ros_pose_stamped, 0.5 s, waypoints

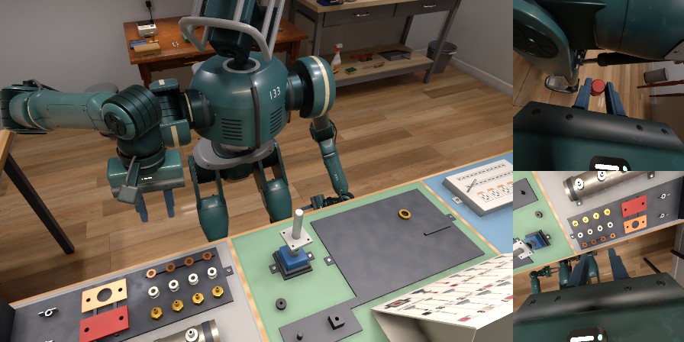R 402 -286 1097, -1 -5 -100, -7 -100 5, 36. L 56 235 475, -38 -74 -55, -82 1 57, 25. Base. Camera 812 -243 1539, -69 25 -68, 34 94 0
right_pose: {position: {x: 0.4023, y: -0.2859, z: 1.0974}, orientation: {x: 0.999, y: -0.036, z: -0.002, w: 0.025}}
right_gripper: {position: 0.0355}
left_pose: {position: {x: 0.0556, y: 0.2353, z: 0.4754}, orientation: {x: 0.700, y: -0.533, z: 0.083, w: 0.468}}
left_gripper: {position: 0.0250}
base: {forward: 0.0000, left: 0.0000, turn_left: 0.000}

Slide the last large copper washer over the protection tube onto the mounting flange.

right_pose: {position: {x: 0.4023, y: -0.2858, z: 1.0977}, orientation: {x: 0.999, y: -0.036, z: -0.002, w: 0.025}}
left_pose: {position: {x: 0.0817, y: 0.2498, z: 0.4754}, orientation: {x: 0.701, y: -0.535, z: 0.084, w: 0.465}}
left_gripper: {position: 0.0190}
base: {forward: 0.0003, left: 0.0003, turn_left: 0.000}
